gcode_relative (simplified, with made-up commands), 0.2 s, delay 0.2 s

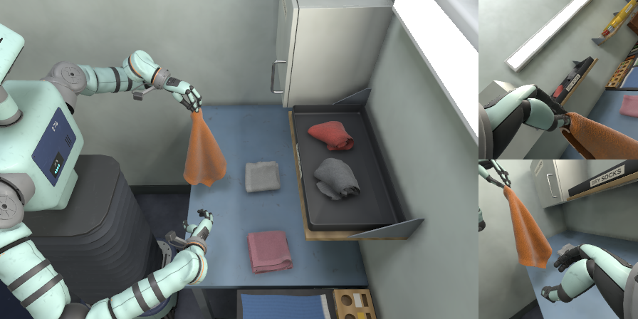R 442 -104 202, -52 69 -51, 80 60 0, 40, tips 13 13 104, 18 65 105, 3 66 105. L 453 151 419, 46 -15 -88, -83 28 -48, 0, tips 16 -31 105, 18 -43 106, 3 -41 104. Base. Camera 606 -588 1072, -2 63 -77, 100 1 -2

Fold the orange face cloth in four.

T1 G91 G1 X0.0 Y0.0 Z0.0 A0.0 B0.0 C0.0 S40.2
